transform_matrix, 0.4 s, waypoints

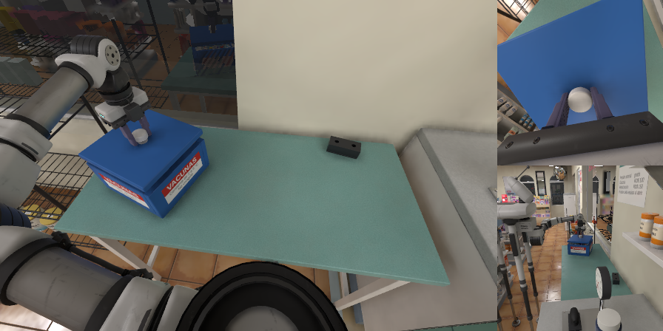R 656 376 184, 1 -1 -100, 90 -44 1, 39. Base. Head 8 50. Camera 246 11 600, 64 9 -77, 14 -99 0
matrix: 0.436 0.900 0.005 0.656 0.900 -0.436 -0.007 0.376 -0.004 0.008 -1.000 0.184; gripper: 0.039
base: 0.000 0.000 0.000
head: 0.138 0.874

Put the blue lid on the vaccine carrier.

matrix: 0.436 0.900 0.005 0.657 0.900 -0.436 -0.007 0.376 -0.004 0.008 -1.000 0.177; gripper: 0.025
